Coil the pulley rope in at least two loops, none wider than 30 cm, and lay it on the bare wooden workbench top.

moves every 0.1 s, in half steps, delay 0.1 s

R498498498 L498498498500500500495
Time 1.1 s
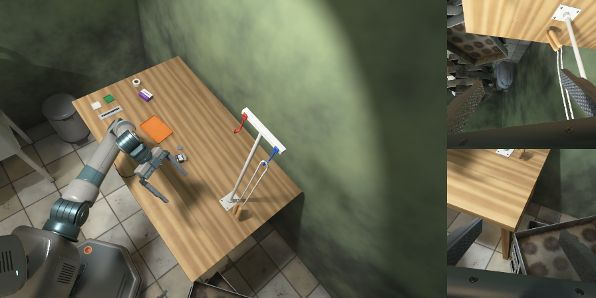C560 R497811249546566560579500439128e441820147 L487771353566564461548503588128e414790428

L502502502504504496500
L509508507509508491489
L521518516520516482500
L532530523529524475489
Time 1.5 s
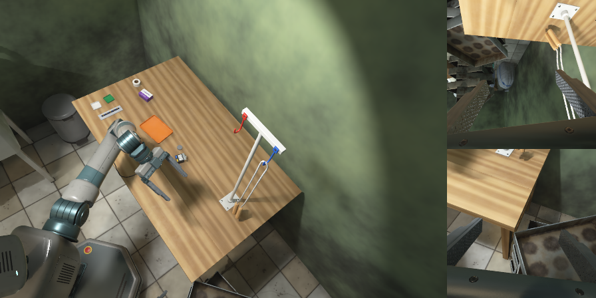C560 R497811249546566560579500439128e441819147 L489773354568563462552497586112e414793428

L540538526537530469500
L546542527539532468489
L548544527543530466500
L548546525545530466489
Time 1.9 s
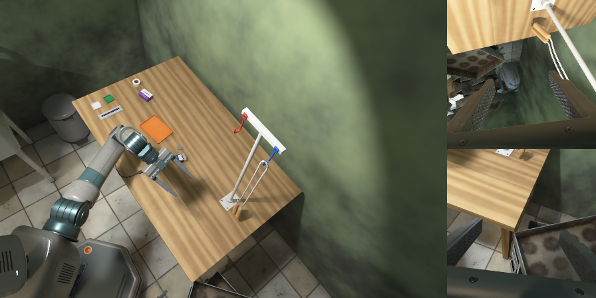C560 R497811249546566560579500439128e441819147 L497780359572559462563468571090e413805425

L548548523547530466500
L548550521549530469489
L548550519551528471500e485538491
L549552517553528471489e483530492
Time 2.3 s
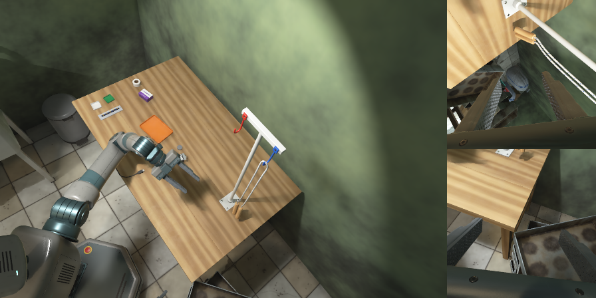C560 R497811249546566560579500439128e441819147 L505789363576555465565439546068e411814423

L549552513555528471500e482524494
L549554509555528471489e484520494
L552556507557530471500
L552558505559530474494
